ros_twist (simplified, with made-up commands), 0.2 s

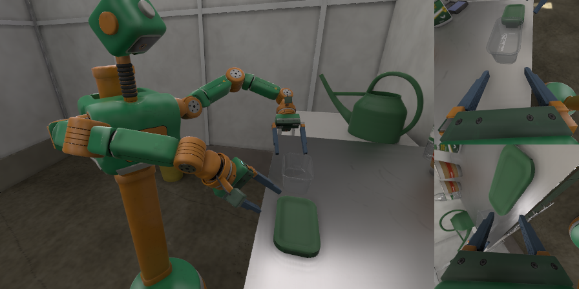R 469 154 962, 18 72 -67, -31 -61 -73, 56. L 336 416 951, 61 -50 -61, -65 -76 -2, 80. Camera 757 -179 1307, -74 52 -43, 58 81 -3

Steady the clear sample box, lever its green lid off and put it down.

right_twist: {linear: {x: -0.032, y: -0.070, z: 0.120}, angular: {x: -0.03, y: 0.03, z: -0.01}}
right_gripper: {position: 0.060}
left_twist: {linear: {x: -0.029, y: 0.022, z: 0.069}, angular: {x: 0.24, y: 0.22, z: 0.00}}
left_gripper: {position: 0.080}
